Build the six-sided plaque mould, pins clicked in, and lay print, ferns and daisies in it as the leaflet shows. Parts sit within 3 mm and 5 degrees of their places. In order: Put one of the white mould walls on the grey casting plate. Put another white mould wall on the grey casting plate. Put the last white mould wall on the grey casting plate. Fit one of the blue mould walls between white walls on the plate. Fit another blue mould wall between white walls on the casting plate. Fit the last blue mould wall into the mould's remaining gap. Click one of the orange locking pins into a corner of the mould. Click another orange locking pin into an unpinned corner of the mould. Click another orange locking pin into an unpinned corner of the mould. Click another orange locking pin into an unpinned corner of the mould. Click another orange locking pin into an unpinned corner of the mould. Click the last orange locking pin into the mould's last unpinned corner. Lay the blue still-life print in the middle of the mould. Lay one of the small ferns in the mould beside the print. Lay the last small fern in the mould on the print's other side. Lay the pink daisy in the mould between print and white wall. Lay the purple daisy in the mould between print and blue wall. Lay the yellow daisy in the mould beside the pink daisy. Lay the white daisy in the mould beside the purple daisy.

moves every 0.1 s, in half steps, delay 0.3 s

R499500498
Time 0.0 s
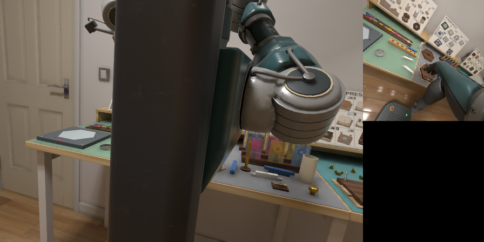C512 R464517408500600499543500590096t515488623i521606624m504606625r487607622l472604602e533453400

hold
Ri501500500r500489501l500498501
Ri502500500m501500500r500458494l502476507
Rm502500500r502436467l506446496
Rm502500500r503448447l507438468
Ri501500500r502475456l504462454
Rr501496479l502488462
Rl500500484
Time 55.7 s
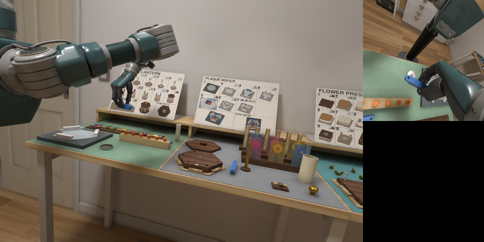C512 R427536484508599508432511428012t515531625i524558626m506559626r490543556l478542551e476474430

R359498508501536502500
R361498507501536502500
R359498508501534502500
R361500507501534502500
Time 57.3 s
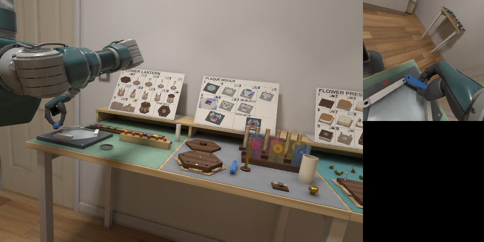C512 R362567487509600502403510476012t516531624i524558626m506559626r490543556l478542551e445486457

hold
Rt501509497
R499500498
R501500497
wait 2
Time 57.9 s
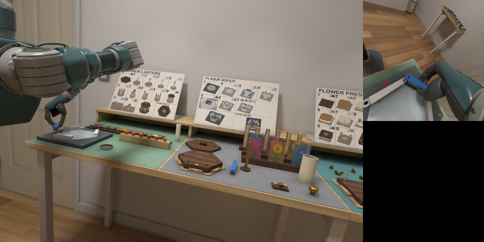C512 R362567487510600503403510476012t516532624i524558626m506559626r490543556l478542551e445486457

hold
R485512496496500506500
R475524494494498512500t500509498e501552511
R480528496495498509500e504558509
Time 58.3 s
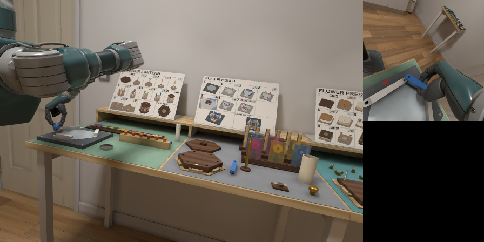C512 R362567487510600503403510476012t516532624i524558626m506559626r490543556l478542551e446486457

R495522498e506540504
R504516500
R510510502
R512506503
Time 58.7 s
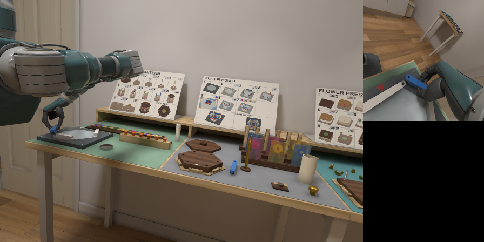C512 R359573486504600500403504475012t516531624i523558626m506559626r490543556l478542551e446496458

R513504500
R509504500
R506504499
R504502500
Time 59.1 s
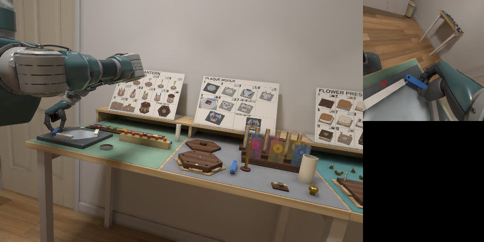C512 R361574487504600500403504475012t515531624i523558626m506559626r490543556l478542551e448497458

R504500500
R503500501
hold
hold
